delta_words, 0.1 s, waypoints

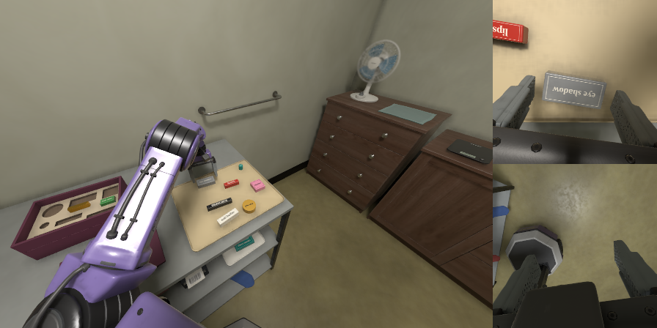R 605 293 127, 0 100 0, 92 0 -40, 94. L -195 541 552, 9 98 -19, -92 0 -40, 94. Base. Camera 596, 0 64 76, 100 0 0

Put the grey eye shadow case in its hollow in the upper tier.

R up 1 away 1 L down 22 tipaway 0 B500500500
